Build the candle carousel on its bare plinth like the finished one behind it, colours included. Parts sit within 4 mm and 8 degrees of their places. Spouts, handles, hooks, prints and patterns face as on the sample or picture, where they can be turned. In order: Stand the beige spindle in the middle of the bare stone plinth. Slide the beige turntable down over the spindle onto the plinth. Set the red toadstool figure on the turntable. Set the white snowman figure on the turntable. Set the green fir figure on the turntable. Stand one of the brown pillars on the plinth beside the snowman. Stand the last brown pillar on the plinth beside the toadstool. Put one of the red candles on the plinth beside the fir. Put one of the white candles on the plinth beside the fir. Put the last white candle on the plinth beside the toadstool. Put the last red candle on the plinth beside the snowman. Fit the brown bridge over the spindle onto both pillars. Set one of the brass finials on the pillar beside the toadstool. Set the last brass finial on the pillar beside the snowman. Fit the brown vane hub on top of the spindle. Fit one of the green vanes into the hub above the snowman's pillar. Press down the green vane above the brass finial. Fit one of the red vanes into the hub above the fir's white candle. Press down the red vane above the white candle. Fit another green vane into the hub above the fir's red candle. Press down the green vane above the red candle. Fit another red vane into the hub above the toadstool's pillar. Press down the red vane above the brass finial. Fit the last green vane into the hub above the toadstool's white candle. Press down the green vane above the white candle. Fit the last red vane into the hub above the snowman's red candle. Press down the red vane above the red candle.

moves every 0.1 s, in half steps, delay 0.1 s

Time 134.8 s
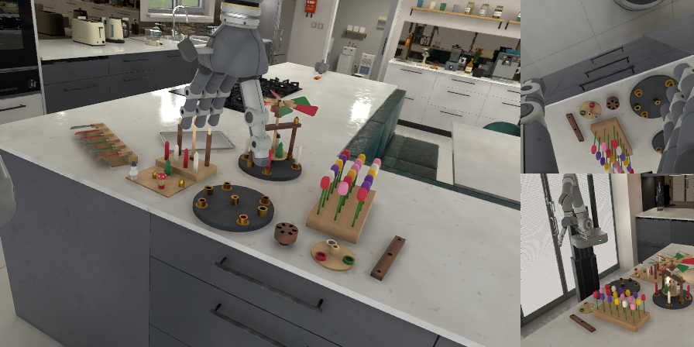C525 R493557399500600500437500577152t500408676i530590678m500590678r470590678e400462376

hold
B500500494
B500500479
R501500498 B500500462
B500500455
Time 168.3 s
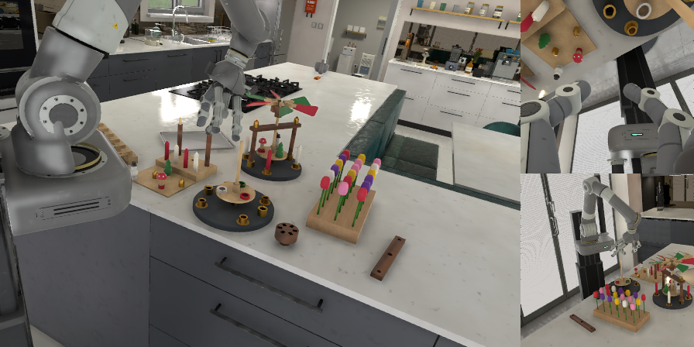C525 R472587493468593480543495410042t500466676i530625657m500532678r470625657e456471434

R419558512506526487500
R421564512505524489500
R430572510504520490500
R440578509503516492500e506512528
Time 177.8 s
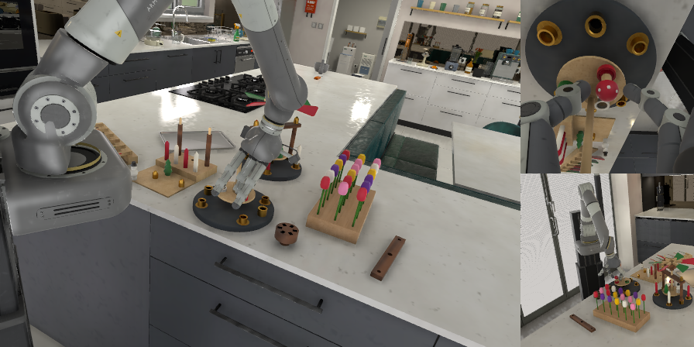C525 R506619474476597507461497408041t500467676i530621660m500531678r470625657e471478428

R500444500i500505496
R501424498t500504500i500503497m500495500
R501406498
R498400499t500504500
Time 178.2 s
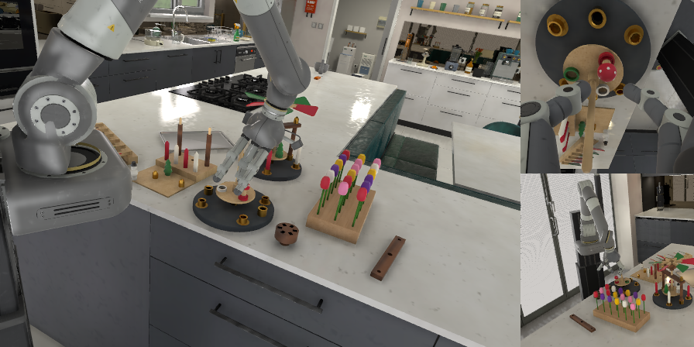C525 R506607474476597507461497408040t500467676i530624658m500530678r470625657e464473425

R497406501i500499500m500496499r500499501
R492422505499496502500t500505499i500495505m500491498r500495504
R471444512499486502500t500501500i500501500m500497499r500499500
R448462522499474502500m500502501r500501499
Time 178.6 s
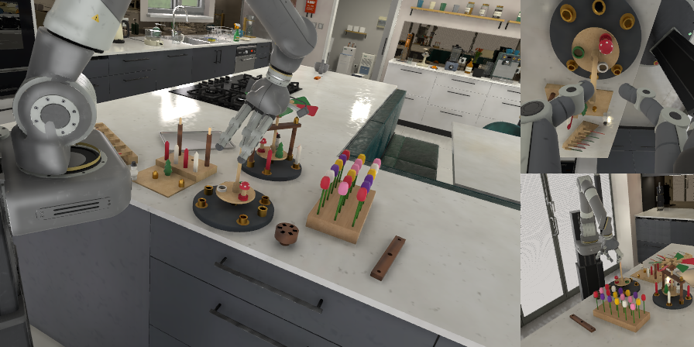C525 R505587474476597507461497408029t500472675i530623658m500524677r470623658e453467421

R432480528499466502500
R425494533499464502500i500502498
R422502533499462502500
R422506533500462500500
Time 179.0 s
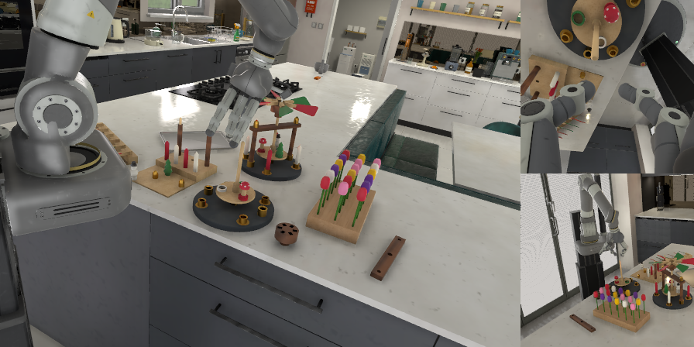C525 R491582479475597500484496401030t500472675i530623659m500525678r470625657e446465421

R420512532500464500500i500503497
R420514532500464500500e494500510
R420518532499462502500
R420520532499462502500
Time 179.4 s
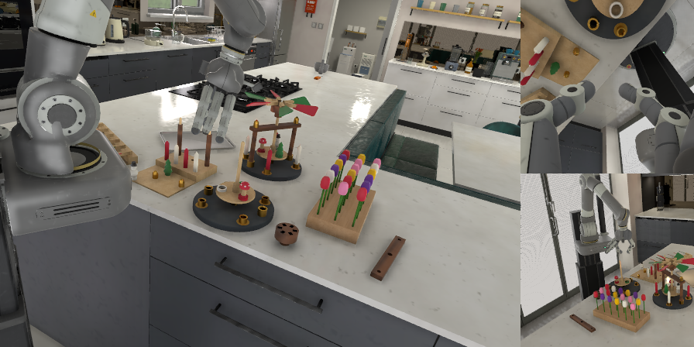C525 R473584487476597493513496401030t500472675i530623659m500525678r470625657e442464423

R416524535500462500500
R415528536500464500500
R416532535500464500500
R416536535500464500500
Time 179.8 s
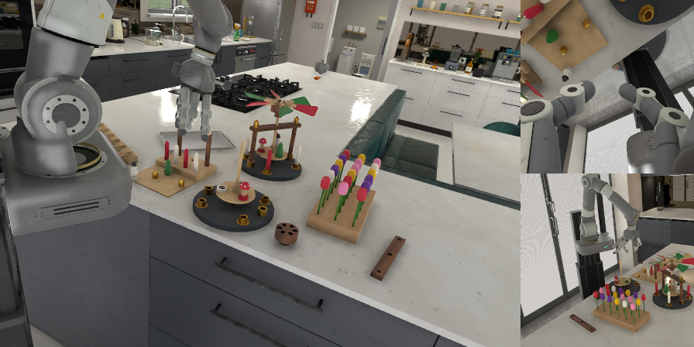C525 R455589494479597485541495409030t500472675i530622659m500525678r470625657e442465429

R412542534500464500500
R411548536500464500500
R416556535502468501500
R421564531502474501500
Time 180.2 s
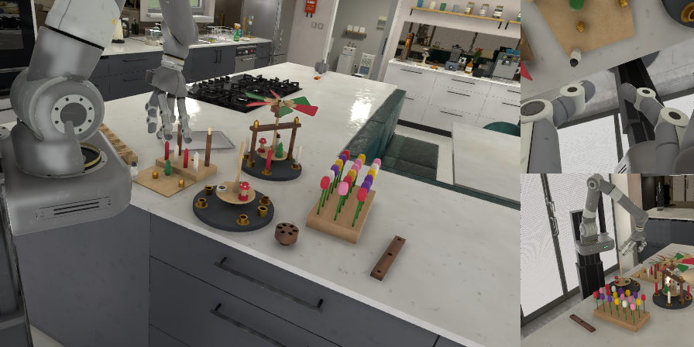C525 R436599502485597479565494424030t500472675i530622659m500525678r470625657e443469440

R435570525503482499500e512538567
R449572520503490499500
R474558512502496501500
R491536504
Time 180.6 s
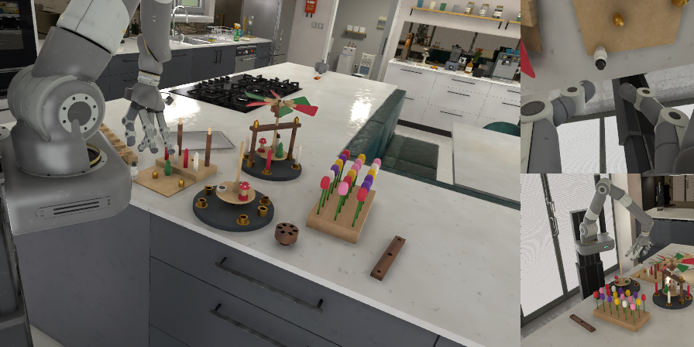C525 R421614508488597477576494435030t500472675i530622659m500525678r470624657e446477455

R500516500
hold
hold
hold
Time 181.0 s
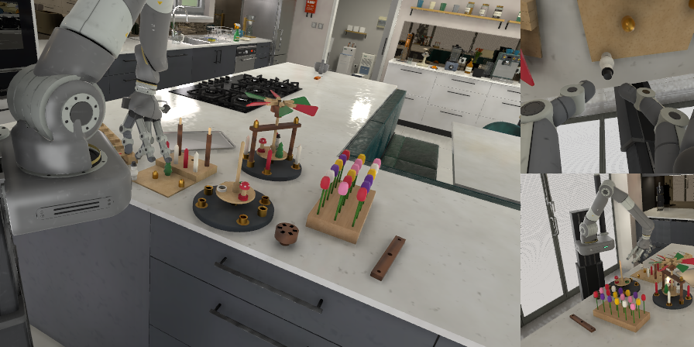C525 R420619508488597478576495436030t500472675i530622659m500525678r470624657e446480459

R501508498
R499520497
R499536497
R502546497499500497500
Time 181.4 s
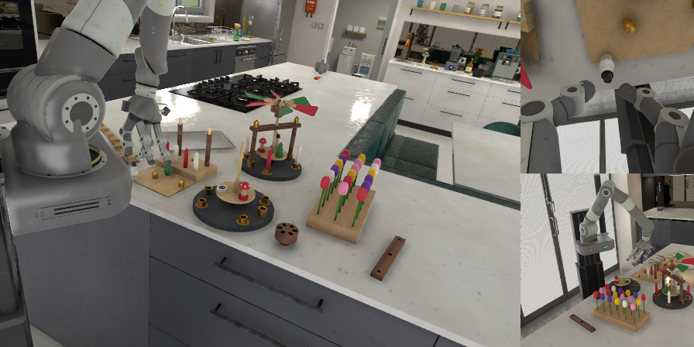C525 R420624508488597478576495436030t500472675i530622659m500525678r470624657e447482461

R502542497
R500530500
R500520500
R500514500
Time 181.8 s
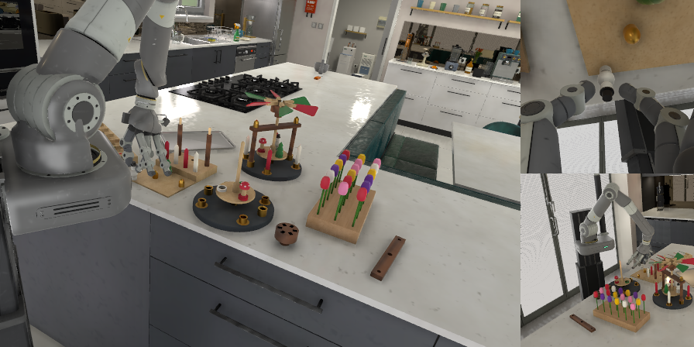C525 R420631508489597477576494436030t500472675i530622659m500525678r470624657e447486465

R500508500
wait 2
Rt500504501i500502498m500495500
hold
Rt500504500m500494500
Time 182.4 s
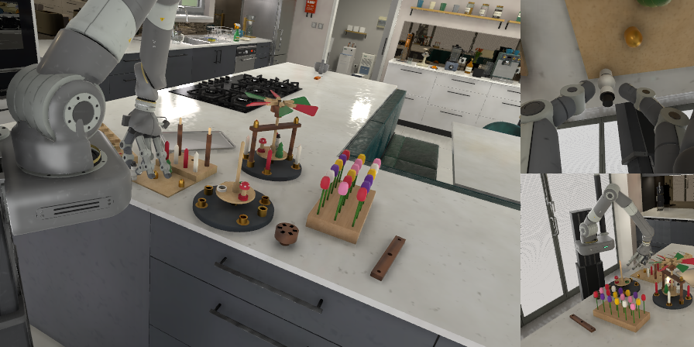C525 R420632508489597478576494436029t500473676i530622659m500525678r470624657e447487466

Rt500506500m500494500
Rt500506500m500494500
Rm500494500
Rm500498500
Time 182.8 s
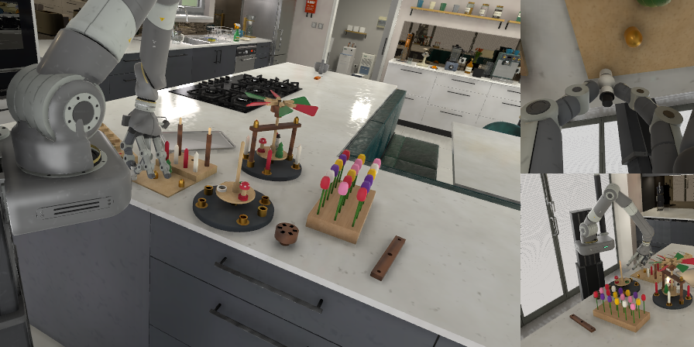C525 R420632508489597478576494436016t500479676i530621660m500517678r470624657e447487466

Rt500503498m500494497r500499501
Rt500506497i500499501m500489495r500493506
Rt500509496i500495504m500486494
Ri500492506r500492506
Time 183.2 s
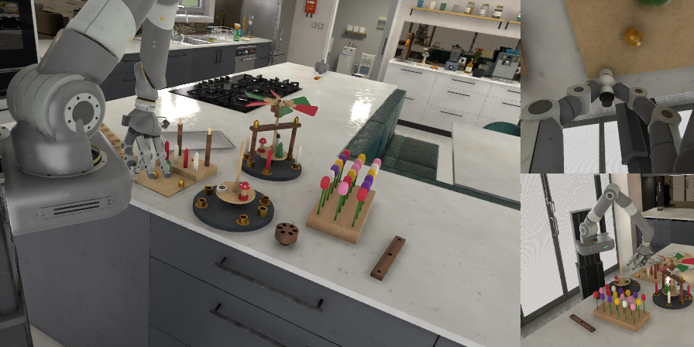C525 R420632508489597478576494436012t500480676i530620661m500516678r470621660e447487466

Ri500491507r500492506
Ri500492506r500492506
Ri500492505r500492505
Ri500496502r500492505
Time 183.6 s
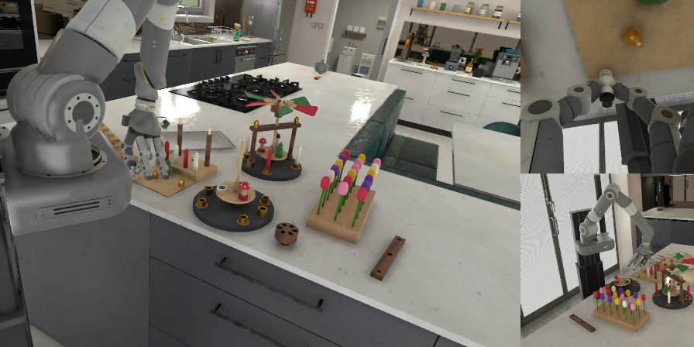C525 R420632508489597478576494436012t500480675i530611668m500516678r470612667e447487466

R498494499i500498501r500492505
R498480499i500495503r500492505
R507466497500494500500i500493504r500492504
R520454491500484500500
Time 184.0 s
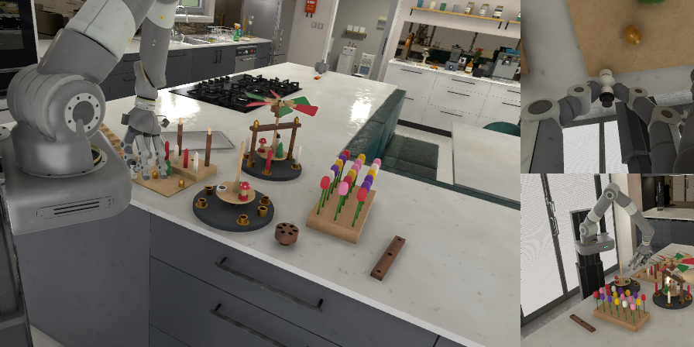C525 R420630508489597478576494435012t500480675i530606671m500516678r470603672e447485465

R537448486499472502500e511474460
R558450480499458502500i500497501r500496501e516476456
R574458473500448500500e512476455
R579466469500444500500
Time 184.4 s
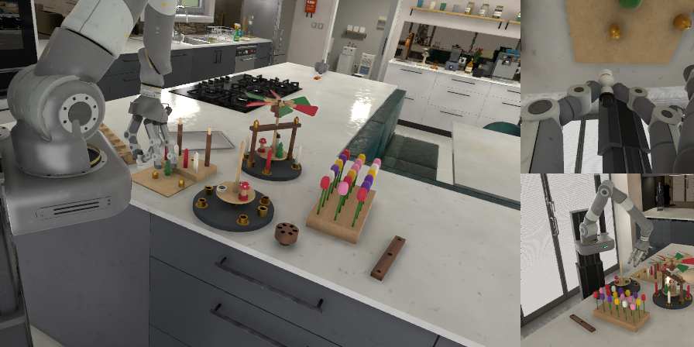C525 R428620505493597476588494453012t500480675i530600674m500516678r470597675e448479457

R581472469498442499500i500497501
R583478470498440499500
R583482470498440499500
R582484467498442499500
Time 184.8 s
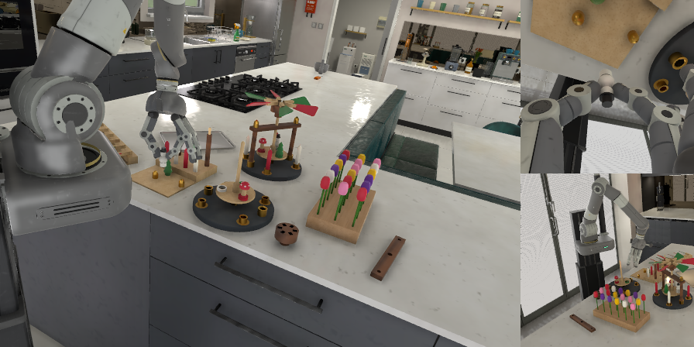C525 R447613498504597476600494496012t500480675i530596676m500516678r470594676e450474447

R585486466498442499500
R588490466498442499500
R591494465501442498500
R591498465501444498500
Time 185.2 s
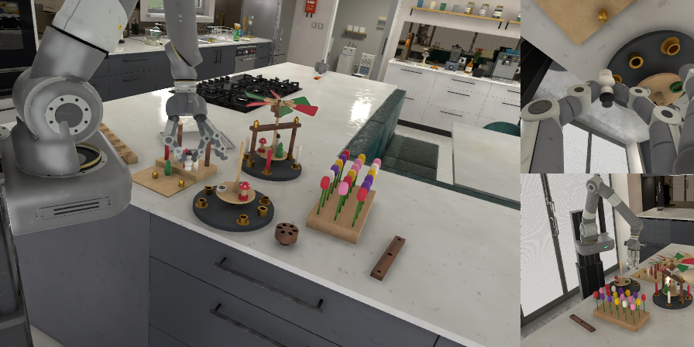C525 R466610491515597480591495540012t500480675i530596676m500516678r470594676e451471438

R584504465498450499500e517496466
R573510471498462499500
R556516479499476497500
R533518490501490498500
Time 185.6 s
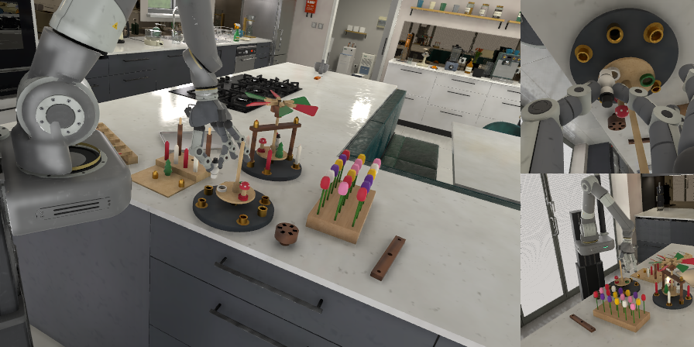C525 R485611484521597487570495571012t500480675i530596676m500516678r470594676e454470430

R515516495500498500500
hold
hold
hold
